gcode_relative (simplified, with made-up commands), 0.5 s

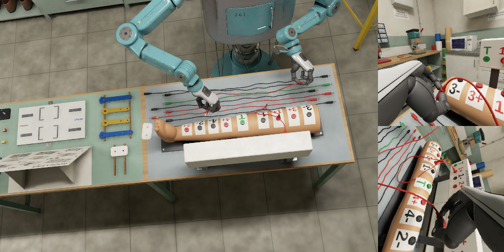R 479 -222 231, 35 -19 -92, 45 89 -2, 1, tips 18 35 106, 18 58 108, 7 44 66. L 391 185 178, 67 -19 -72, -52 -81 -27, 1, tips 17 -35 106, 18 -58 107, 7 -45 65. Base. Camera 1070 -141 1808, -32 -10 -94, 8 99 -13

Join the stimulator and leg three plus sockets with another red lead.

T1 G91 G1 X57.1 Y59.6 Z32.7 A0.8 B0.0 C15.3 S0.0
T1 M100 (thumb) 0.0 2.7 -1.4
T1 M100 (index) 0.6 -2.9 -2.1
T1 M100 (middle) 0.0 -0.3 -1.3
T2 G91 G1 X23.9 Y-18.2 Z32.0 A-14.8 B-9.1 C11.6 S0.0
